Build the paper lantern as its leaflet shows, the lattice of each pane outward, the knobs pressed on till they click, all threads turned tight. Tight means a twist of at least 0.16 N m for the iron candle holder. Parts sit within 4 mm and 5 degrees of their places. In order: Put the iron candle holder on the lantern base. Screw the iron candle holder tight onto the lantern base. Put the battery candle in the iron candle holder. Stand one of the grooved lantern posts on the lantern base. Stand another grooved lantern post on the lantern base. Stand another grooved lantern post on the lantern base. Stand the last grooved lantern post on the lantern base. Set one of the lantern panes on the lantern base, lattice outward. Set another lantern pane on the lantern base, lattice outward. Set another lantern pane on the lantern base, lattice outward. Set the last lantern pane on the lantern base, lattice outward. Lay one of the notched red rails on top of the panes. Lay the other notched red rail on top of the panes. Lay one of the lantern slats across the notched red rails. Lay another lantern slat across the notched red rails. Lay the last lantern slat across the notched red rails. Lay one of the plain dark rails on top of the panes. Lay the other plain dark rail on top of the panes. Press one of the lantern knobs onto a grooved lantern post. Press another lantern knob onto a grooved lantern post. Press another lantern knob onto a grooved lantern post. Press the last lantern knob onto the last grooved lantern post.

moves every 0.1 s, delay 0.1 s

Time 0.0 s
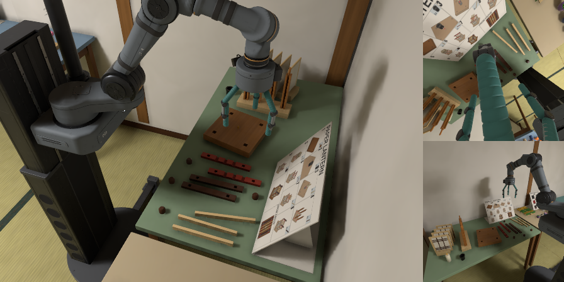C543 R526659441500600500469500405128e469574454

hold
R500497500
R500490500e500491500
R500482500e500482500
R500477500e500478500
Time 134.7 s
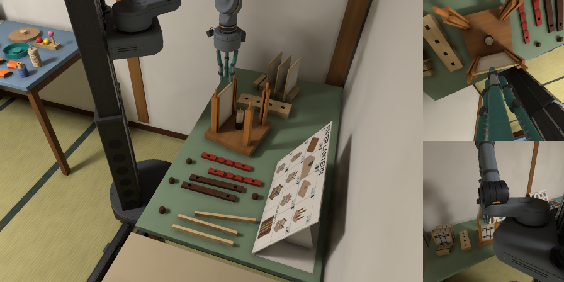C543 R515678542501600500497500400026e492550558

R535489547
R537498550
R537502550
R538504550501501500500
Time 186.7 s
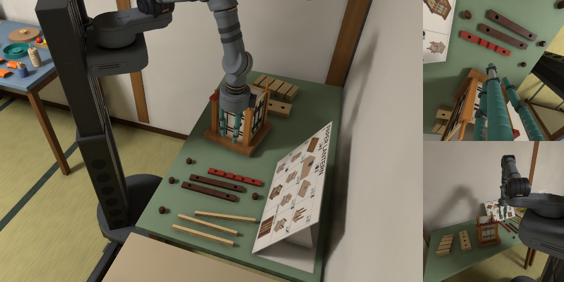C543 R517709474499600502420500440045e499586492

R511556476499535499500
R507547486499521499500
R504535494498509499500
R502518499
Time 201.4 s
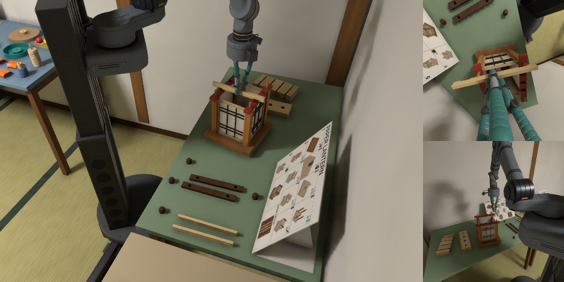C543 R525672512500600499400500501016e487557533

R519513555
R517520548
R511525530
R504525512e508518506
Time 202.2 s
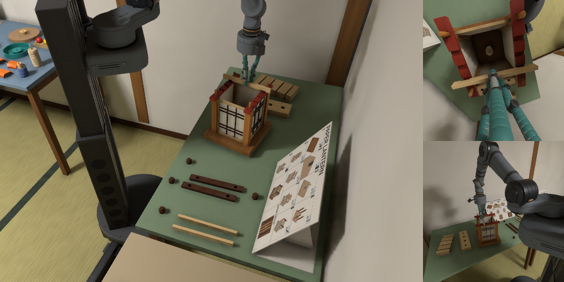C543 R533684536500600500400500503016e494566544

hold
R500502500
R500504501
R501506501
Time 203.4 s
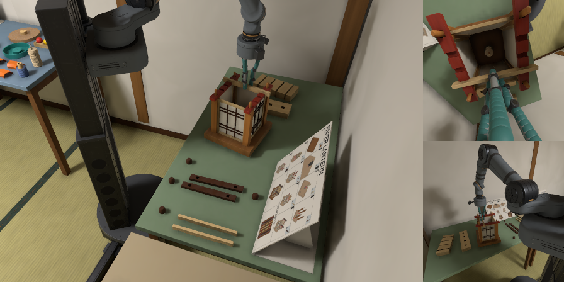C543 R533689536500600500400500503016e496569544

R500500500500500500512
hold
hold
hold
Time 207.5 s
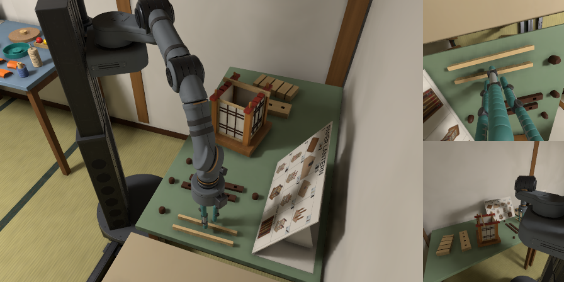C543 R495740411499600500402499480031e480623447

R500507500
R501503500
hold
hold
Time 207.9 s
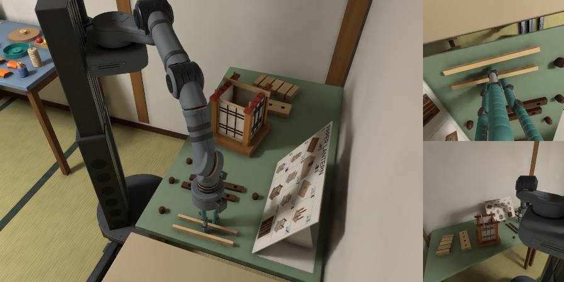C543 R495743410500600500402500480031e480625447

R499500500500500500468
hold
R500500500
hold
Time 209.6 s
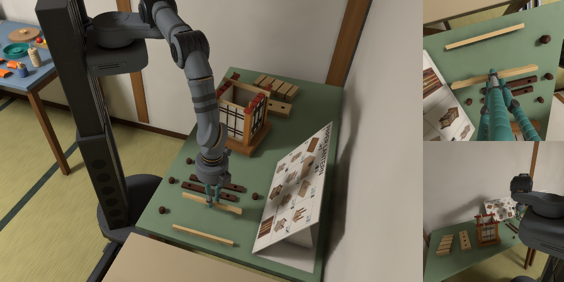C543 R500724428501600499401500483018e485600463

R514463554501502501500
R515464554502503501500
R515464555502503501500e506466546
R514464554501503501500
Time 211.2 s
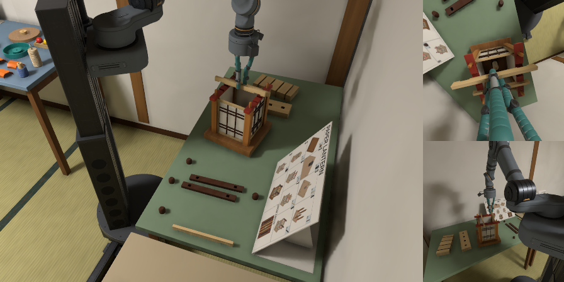C543 R526676522500600499400500502016e489560538

R505526514501501499500
R501517502
hold
hold
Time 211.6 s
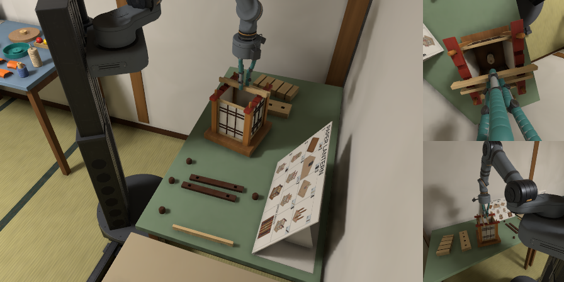C543 R528684528500600500400500504016e492564539

hold
hold
R500502500500499500500
R500504501
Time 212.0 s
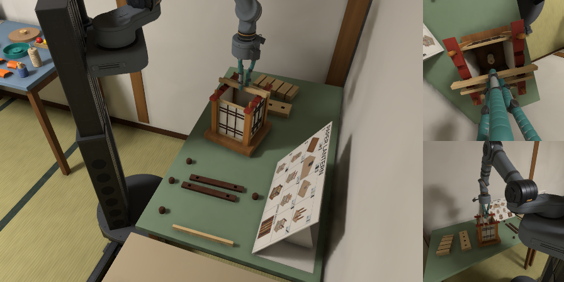C543 R528684528500600500400500504016e492564539

R500506502500499500500
R500506501
R500505500
R500505499
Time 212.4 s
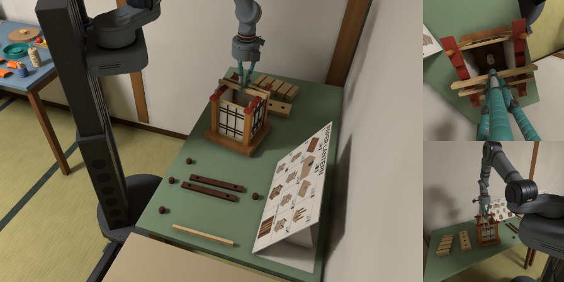C543 R528687529500600500400500502016e493566539

R500505499
R500505500
hold
R500501500
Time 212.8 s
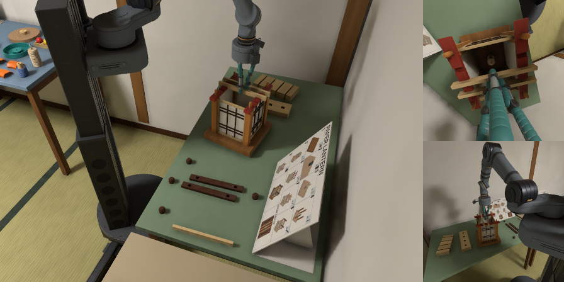C543 R528689528500600500400500502016e494567539

hold
hold
R500501500500500500512
hold
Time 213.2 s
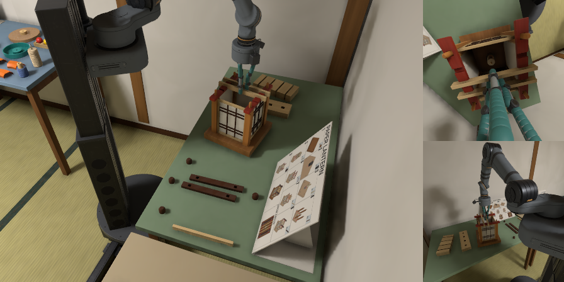C543 R528689528500600500400500502016e494567539

hold
hold
hold
hold
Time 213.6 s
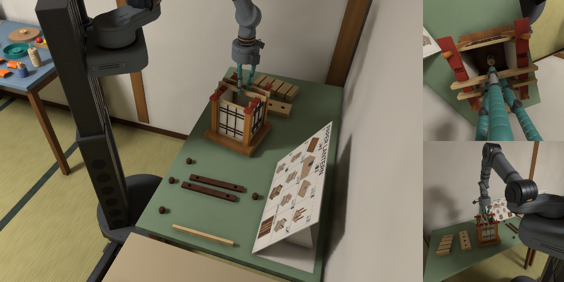C543 R528689528500600500400500502028e494567539

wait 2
R500489500
R499477498
R494471486
R488473472500499500500
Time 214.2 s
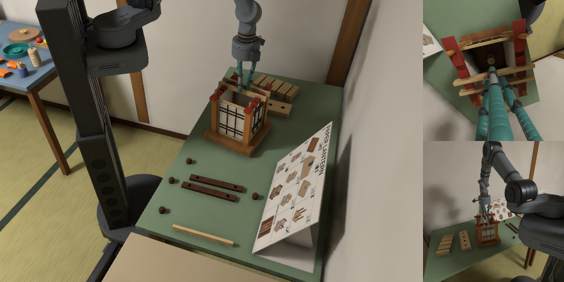C543 R528683528500600500400500502028e491562538

R482484456500498500500
R479497445500497501500
R480509441500497501500
R481515441500497501500e498510460
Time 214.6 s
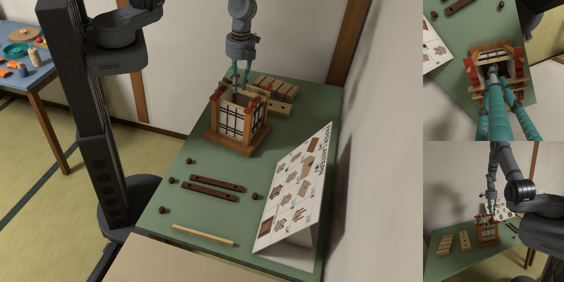C543 R520677508501600500400501499028e487559525

R482519442500496500500
R483520443499496500500
R484522443499496500500
R484523443499497500500
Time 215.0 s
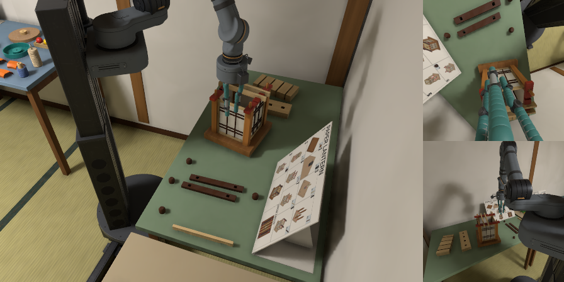C543 R513686483500600500400500493028e487566506

R484524443499497500500
R484524443499496500500
R485524443499496500500
R486524444499497500503
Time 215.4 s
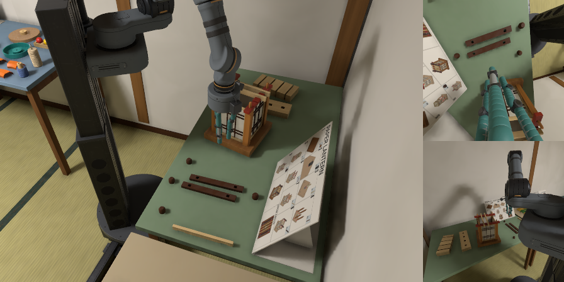C543 R506696459500600500401500488028e486576485

R486525444499498499500
R487525444499497499500
R487526443
R488526443499498500500
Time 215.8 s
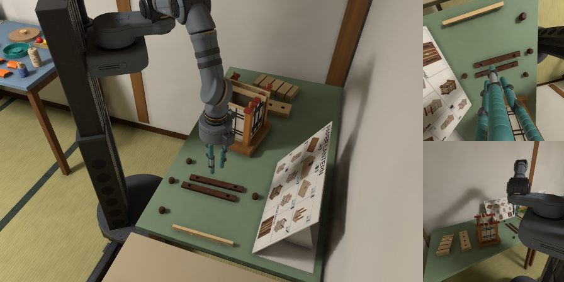C543 R499707435500600500401500483031e483589466

R488527444499498499500
R489529446499497499500e489540463
R490532449
R492535455499498499500
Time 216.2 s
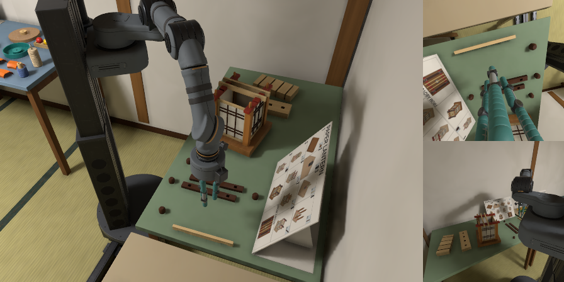C543 R494719411499600501402500480031e479607448

R495534471
R499528488
R502516498
hold
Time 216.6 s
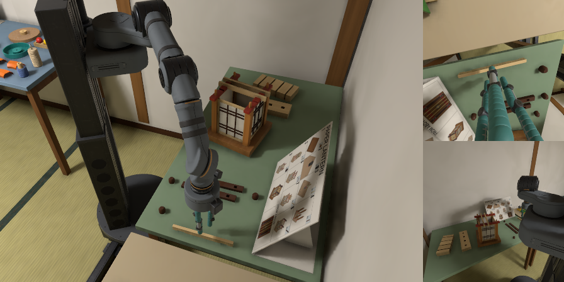C543 R491733401500600501402500478031e476620441

hold
hold
hold
hold
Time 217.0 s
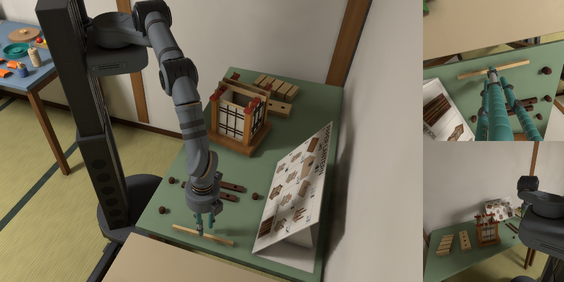C543 R492733401500600500402500479031e476619442

R500509499
R499518499
R498522499
R499520499
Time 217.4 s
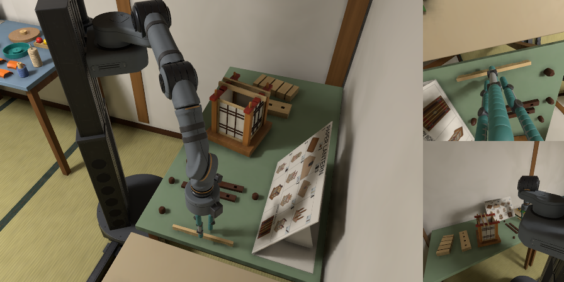C543 R491738401500600500402500479031e475625441

R500514500499500500500
R501507500
R501503500
hold
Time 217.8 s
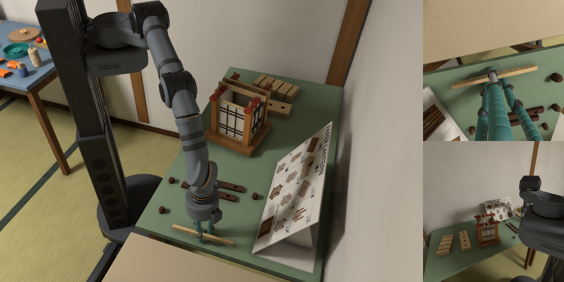C543 R491743401500600500402500479031e475629441

hold
R500500499500500500468
hold
R500500500
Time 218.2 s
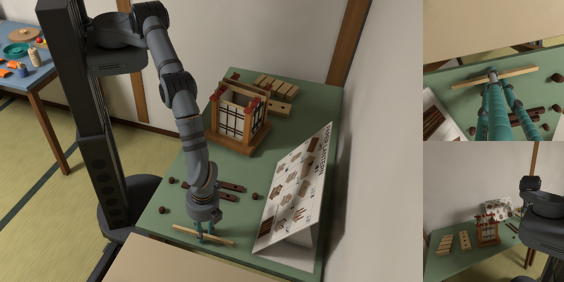C543 R491743400500600499402500479025e475629441

hold
hold
hold
hold
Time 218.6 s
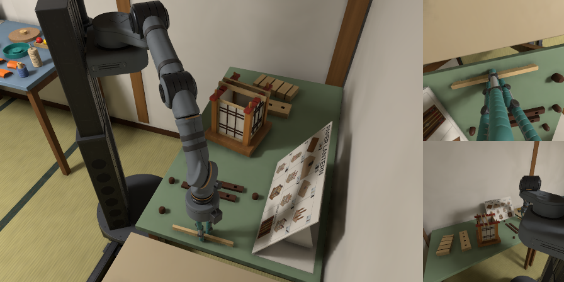C543 R491743401500600500402500479017e475629441

hold
hold
hold
R501487504
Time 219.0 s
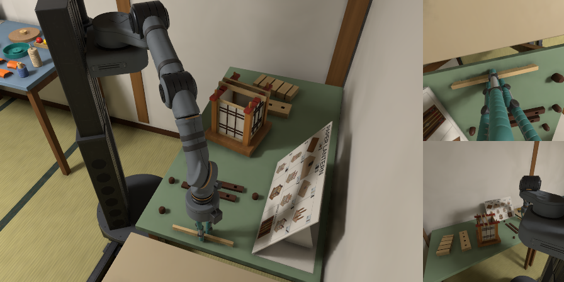C543 R491743401500600500402500479016e475629441

R502473510
R506462525500501500500
R510459540
R513460550
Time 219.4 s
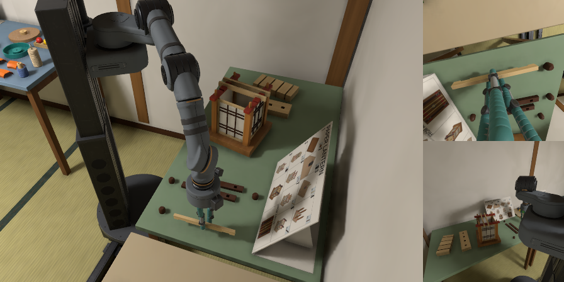C543 R494729410501600498402501480016e479612449

R514463554
R515466555502501502500
R515467556
R515469557501502501500
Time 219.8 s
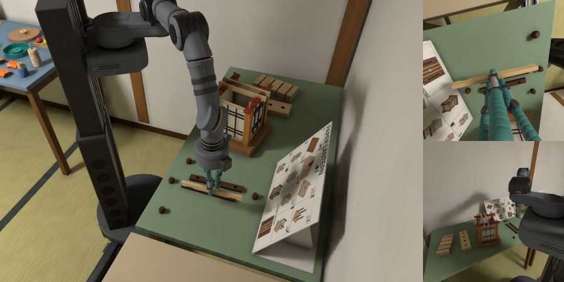C543 R500714433501600499402500480016e484593466

R515468558
R514468558501502501500e507467547
R514468557502503501500e505468546
R514468556502503501500e504470545
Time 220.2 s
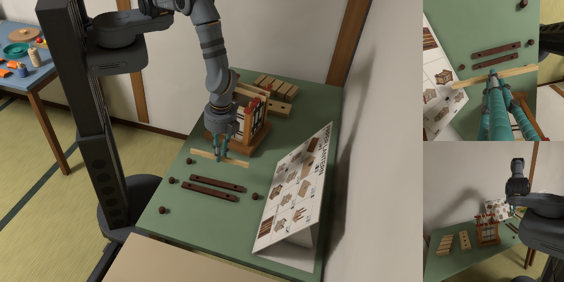C543 R506700457501600499401500484016e487578487

R514467556501504501500e501471549
R514467557501505501500e500471548
R514467557501505500500
R514467557501505500500
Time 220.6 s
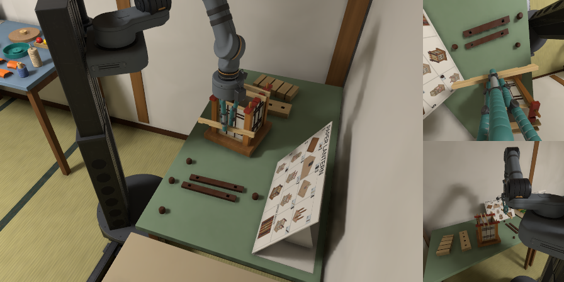C543 R513686481501600499400501490016e486565507

R514469558501506501500
R515474559501506501500
R516481560501505501500
R517496558501505500500
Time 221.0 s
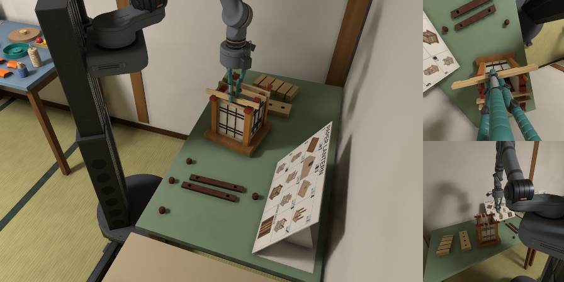C543 R519675506500600499400500499016e484557527

R517512552501504500500
R511524533501503500500
R505527513
R501517502
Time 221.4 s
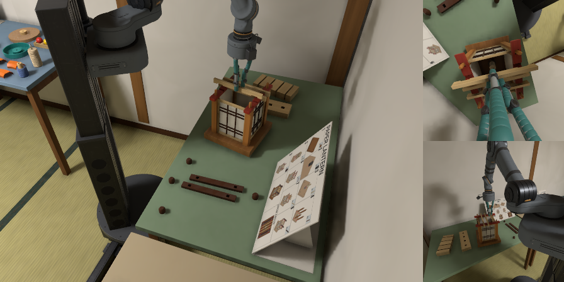C543 R524683521499600500400499503016e490562535

hold
R499500499
hold
hold
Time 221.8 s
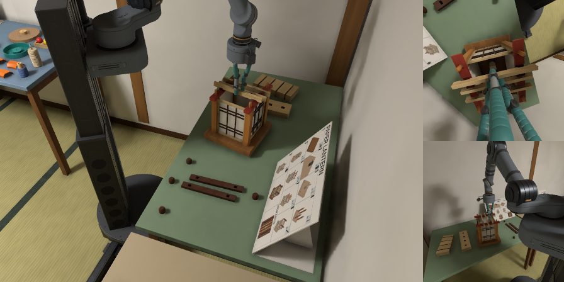C543 R523684521500600500400500503016e490563534

hold
hold
hold
hold
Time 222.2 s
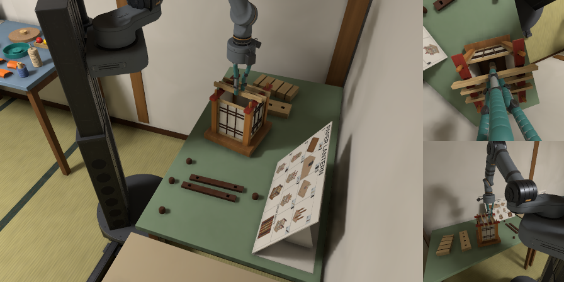C543 R523684520500600500400500503016e490563534

R500502500
R501504500500499500500
R501505501
R501505501
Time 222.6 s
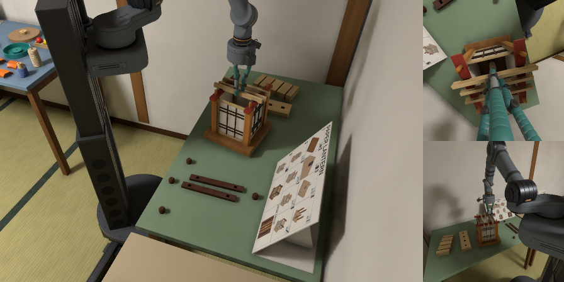C543 R524685521500600500400500503016e491564534

R500505500
R500506500
R500506500
R500506500
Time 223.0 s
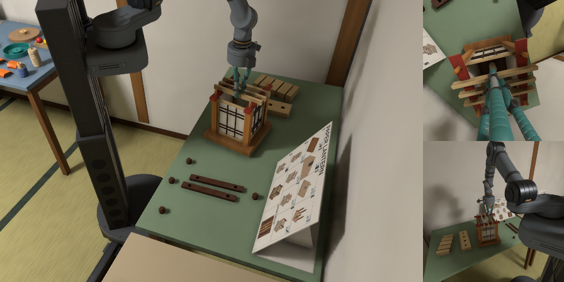C543 R524688521500600500400500503016e492566534

R500504500
hold
R500500500
hold
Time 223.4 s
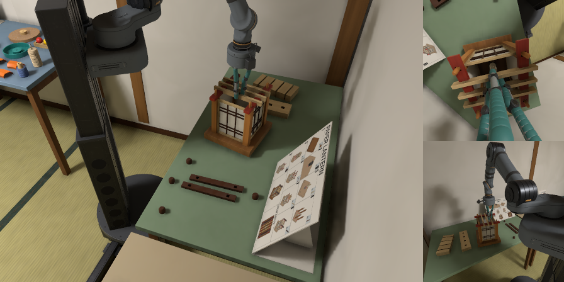C543 R524689521500600500400500503016e492566533

hold
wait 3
R500500500500500500512
hold
hold
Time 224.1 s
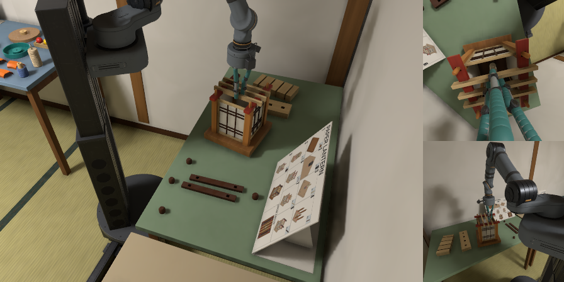C543 R524689521500600500400500503018e492566533

hold
hold
hold
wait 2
R500489500
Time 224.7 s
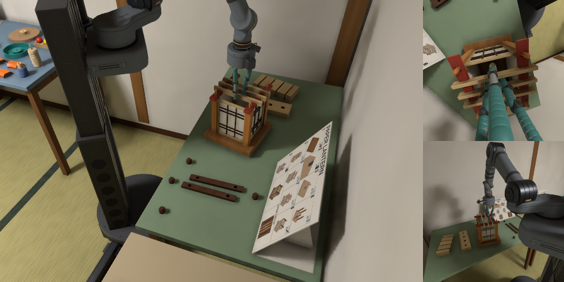C543 R524689521500600500400500503028e492566533

R499479498500500500503
R491474488500498500500
R483478475500497500506
R478494460500496500500
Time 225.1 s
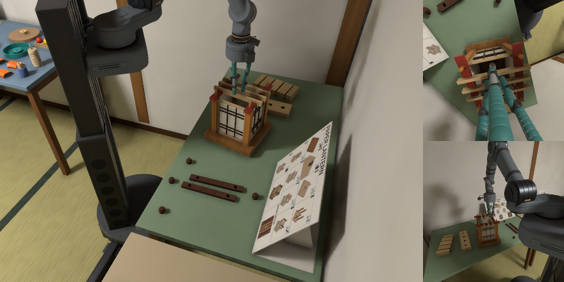C543 R520679515501600500400501500028e486559532

R475512452500495500510
R478526449500495501500
R483534451500495501506
R486539454500495500500
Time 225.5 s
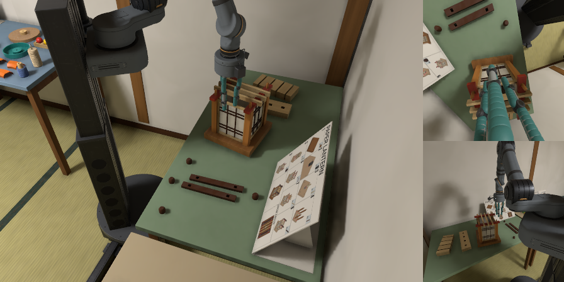C543 R511688495500600500400500492042e487564515

R488540455500496500504
R490541455499496500500
R492542455499496499500
R492542455499495499500
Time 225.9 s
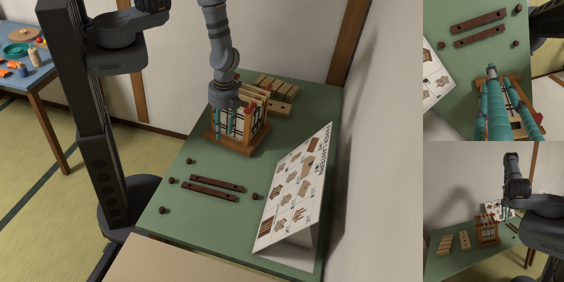C543 R506706476500600501401500486046e490579495

R493542456499495500500
R495545461499495500500
R498546468499495499500
R500540482
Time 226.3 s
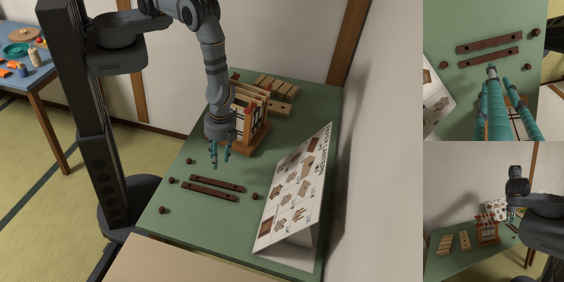C543 R504726459499600501402500479046e490597479

R500530493e500529496
R501516500
hold
hold
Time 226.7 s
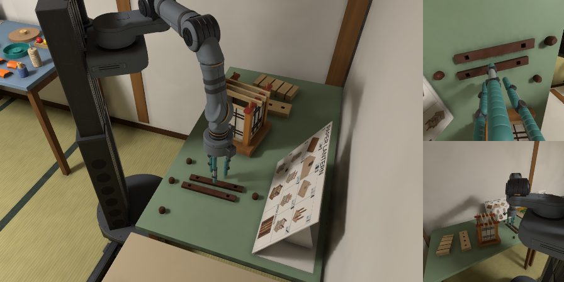C543 R504734458500600500402500478046e490606477

hold
R500499499500489500500
R500497498500477500500
R501496498500465500500
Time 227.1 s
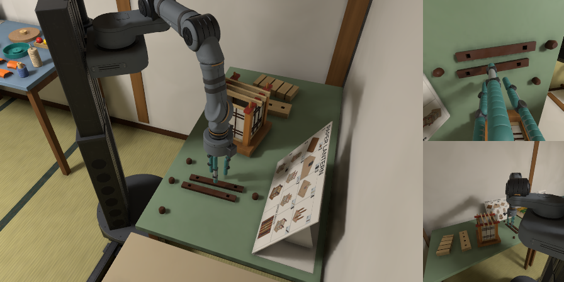C543 R504733457500600500407500462046e490605477

R500495497500456500500
R498492495500452500500
R496490493500454500500
R496492494500465500500
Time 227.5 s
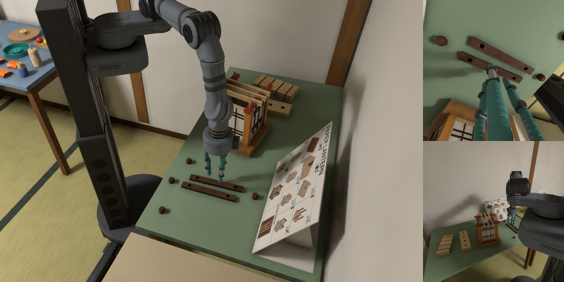C543 R503730455500600500451500413046e490601474

R497497495500477500500
R499508498500489500500
R500516500
R500513500500500500500
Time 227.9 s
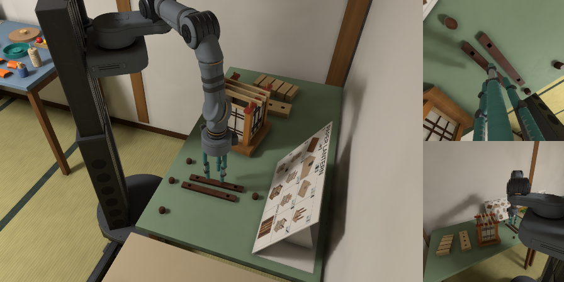C543 R502732454500600500471500404046e490603472

hold
R500500500
hold
hold
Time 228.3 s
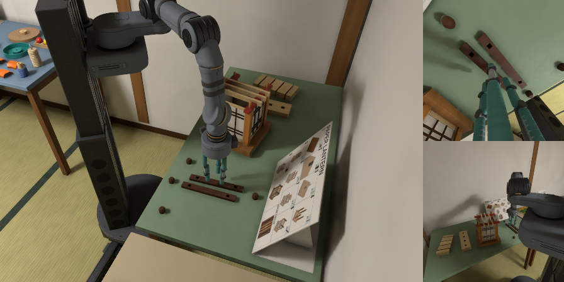C543 R502734454500600500471500404046e490604472

hold
R500509500
R500518500500500501500
R500522500
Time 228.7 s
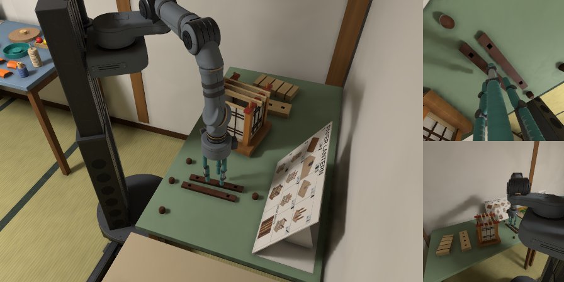C543 R502737454500600500470500404046e491608472

R501520499
R500514500
R500507500
R500503500
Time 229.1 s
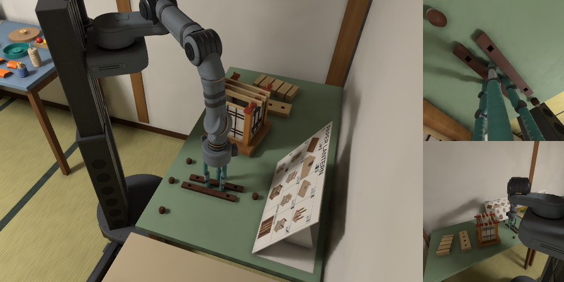C543 R502744454499600500470500404046e492614471

R500501500
hold
R499500500500500500460
R499500500500500500460
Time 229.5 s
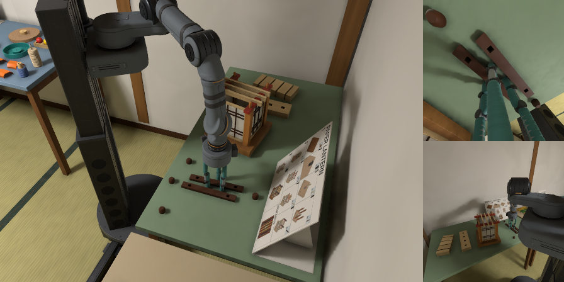C543 R502744454500600500470500404044e492614471

R500500500500500500460
R500500500500500500462
hold
hold
